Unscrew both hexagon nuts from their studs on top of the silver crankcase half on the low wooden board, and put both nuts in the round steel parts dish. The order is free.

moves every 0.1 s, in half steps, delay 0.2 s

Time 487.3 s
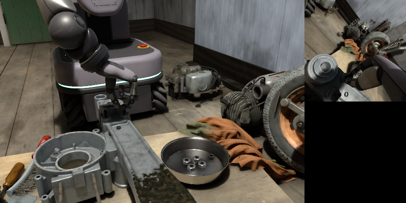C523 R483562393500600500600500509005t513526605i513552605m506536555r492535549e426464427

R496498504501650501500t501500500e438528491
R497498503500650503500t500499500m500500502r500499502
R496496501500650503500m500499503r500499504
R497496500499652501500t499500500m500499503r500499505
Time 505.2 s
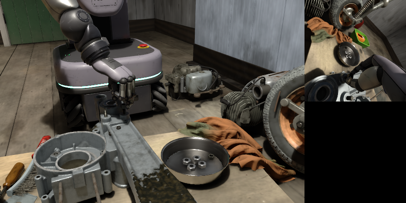C523 R483562393500600499592500462003t513527604i513549605m506537554r491535549e421462428

R500498500501374501500
R500498500500400500500
R501494501500434500500
R503490500
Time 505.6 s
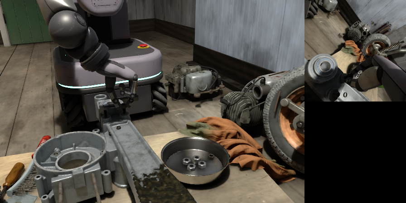C523 R483562393500600500589500546003t513528604i513550605m506538554r491536548e433472426

R503482500500488500500
R503472500500504500500
R501464501500514500500
R500462500500520500500
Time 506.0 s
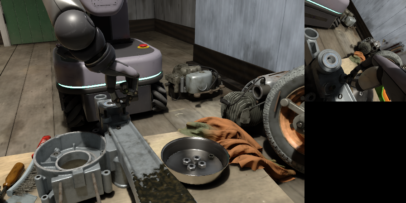C523 R483560393500600500577500564003t512528604i513550605m506538554r491536548e435474427

R500470500
hold
hold
hold
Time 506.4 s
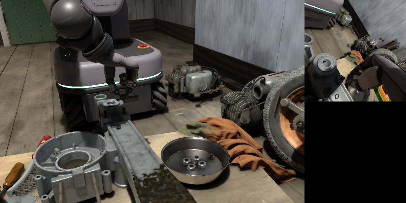C523 R483555393500600500582500557003t512528604i513550605m506538554r491536548e433468427

hold
R510498499499508496500t501505499i501492498
R523498497496516493500
R538498496494526486500
R551498495492534483500
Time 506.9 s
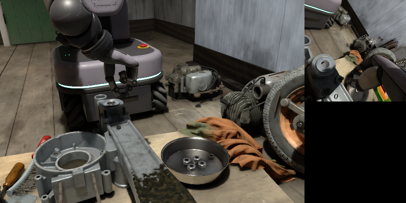C523 R484555393501600500583499555003t512528604i513550605m506538554r491536548e432468427

R558498494490538479500
R561498494489540477500e490496498
R561498494490542476500
R561498494490542476500
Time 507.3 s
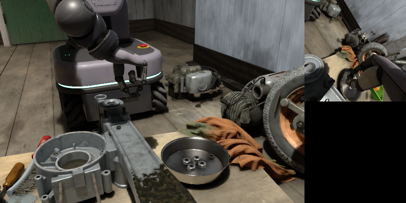C523 R492555391510599495591493540004t512527605i513549605m506538554r491536548e431467427

R562498495490542476500
R562500495489542477500t502507498i501494498
R562500495490542479500
R562502495490542479500
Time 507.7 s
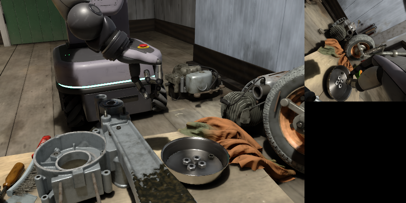C523 R502554390521597486597482519004t512527605i513549605m506538554r491536548e427469426

R562508495495542480500
R559518492499544484500
R552534491506546492500
R547548491511544500500
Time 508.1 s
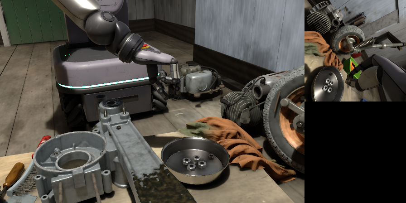C523 R513555389527593476596471497003t513528604i513549605m506538554r491536548e423480424

R540562492517542506500
R534572495524538510500
R530582496527536513500e585532521
R524590496527534513500e599522529
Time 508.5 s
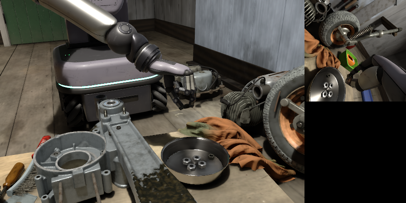C523 R520563387521595476592472473003t513528604i513549605m506538554r491536548e430491425

R521592496523528512500e600530536
R516590496517520509500
R511578497508512506500
R507560496e580526547
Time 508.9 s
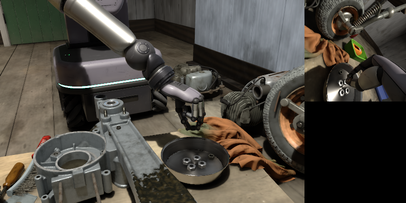C523 R523578387512599488587484453003t513528604i513549605m506538554r491536548e446495430

R504542496e562522540
R504526496e546516533
R503514497t500506498e522512520
Rt500505499i501495499e510508510
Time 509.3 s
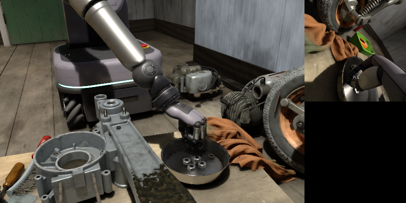C523 R524589387509599490586487450003t513528604i513549605m506538554r491536548e457499436

Rt500502500i500498500
Rt500499500i500501500
Rt500498500i499502500
Rt500496500i499503499
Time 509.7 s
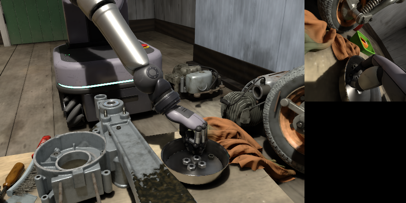C523 R524590387510599490585487450004t513527605i513550606m506538554r491536548e458500438

Ri500502499
hold
Rt501496500i500501500
hold
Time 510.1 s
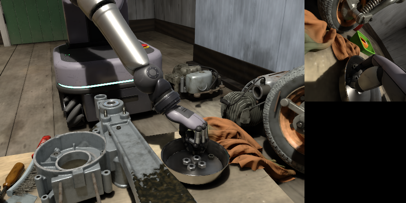C523 R524590387509599490586487450007t513526604i513553605m506538554r491536548e458500438

Rt501496500
Rt500496501
Rt500496501
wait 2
R497478500e478482480
R497452503t500497501e442472458
R496410504t500499501i500501500m500500501r500500501e417450441
